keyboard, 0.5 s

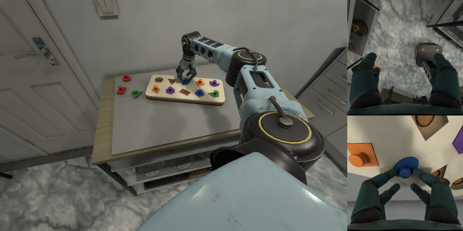R 69 487 678, -5 98 18, -98 -1 -21, 30, tips 19 -23 131, 19 23 131, -19 19 130, -19 -19 130. L -532 304 -124, 0 100 0, 73 0 68, 112, tips 19 66 131, 19 -66 131, -19 -66 131, -19 66 131. Base. Head -43 51. Camera 551, 0 78 63, 100 0 0

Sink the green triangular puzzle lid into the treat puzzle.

R> r26 s1 l1 z2 thumb 0 -1 1 index 0 -1 0 middle 0 0 1 ring 0 -1 1
